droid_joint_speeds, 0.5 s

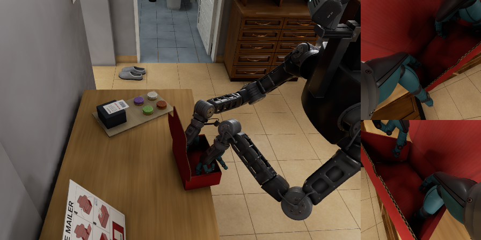R joints 25 21 -35 93 38 -65 -4, 559 -70 16, -3 6 -100, 77 64 2, 69, tips 13 2 124, 24 85 125, 4 87 125, -10 40 66. L joints 32 17 -49 105 10 -109 47, 481 85 65, -27 21 -94, -96 -11 25, 96, tips 15 12 123, 24 -104 125, 7 -103 126, -10 -40 66. Torso joints 280. Base. Camera 719 830 1017, -9 -75 -66, -100 8 5

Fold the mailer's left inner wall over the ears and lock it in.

[0.00, 0.00, 0.00, 0.00, 0.00, 0.00, 0.00, 0.45, 0.004, 0.012, 0.000, 0.000, 0.000, 0.000, 0.000, -0.002, -0.001, 0.000, 0.000, 0.000, 0.00, -0.01, 0.00, -0.01, 0.00, 0.00, 0.00, 0.00, 0.000, 0.000, 0.000, 0.000, 0.000, 0.000, -0.005, -0.003, 0.000, 0.000, 0.000, 0.000, 0.000, 0.000, 0.000, 0.000]
